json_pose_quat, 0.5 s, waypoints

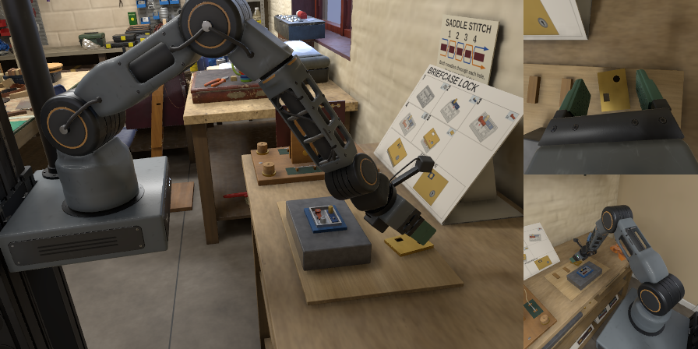R 652 -148 61, 72 12 -68, 15 -99 -1, 73. Base. Camera 268 -790 507, 13 90 -42, 98 -17 -5
{"arm": {"position": [0.652, -0.148, 0.061], "rotation": [0.034, -0.915, -0.069, -0.397], "gripper": 0.073}, "base": [0.000, 0.000, 0.000]}

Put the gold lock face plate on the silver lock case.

{"arm": {"position": [0.657, -0.146, 0.032], "rotation": [0.032, -0.916, -0.070, -0.394]}}
